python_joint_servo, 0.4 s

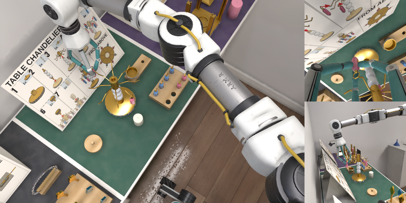R joints 79 32 -90 34 -84 91 -22, 650 -304 176, -21 12 -97, -90 -41 15, 12, tips 0 -11 199, 11 7 199, -11 7 199. Torso joints 495. Base. Camera 227 -51 1078, 19 -28 -94, -84 -54 -1
arm.servo_j([1.385, 0.559, -1.568, 0.592, -1.459, 1.593, -0.392])
arm.gripper.move(0.012)
arm.move_thumb(0.000, -0.011, 0.199)
arm.move_index(0.011, 0.007, 0.199)
arm.move_middle(-0.011, 0.007, 0.199)
torso.move(0.495)
base.move(0.000, 0.000, 0.000)

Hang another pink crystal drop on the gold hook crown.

arm.servo_j([1.369, 0.596, -1.555, 0.643, -1.443, 1.591, -0.384])
arm.gripper.move(0.000)
arm.move_thumb(0.000, -0.002, 0.196)
arm.move_index(-0.001, -0.002, 0.194)
arm.move_middle(0.002, -0.001, 0.194)
